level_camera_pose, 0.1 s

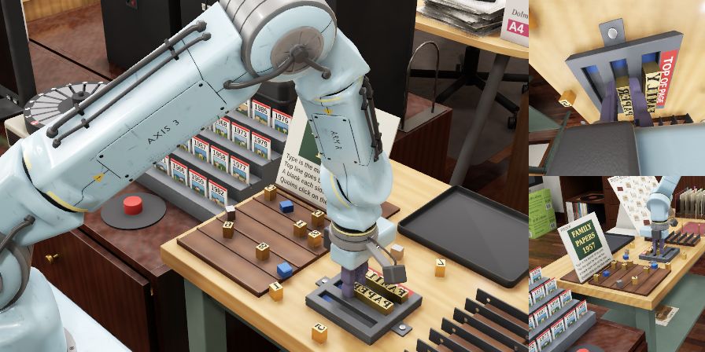R 123 745 891, 1 100 0, 71 -1 70, 16. Base. Camera 769, 0 53 85, 100 1 0
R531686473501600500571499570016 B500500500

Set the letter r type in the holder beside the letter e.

R531686473501600500571499570026
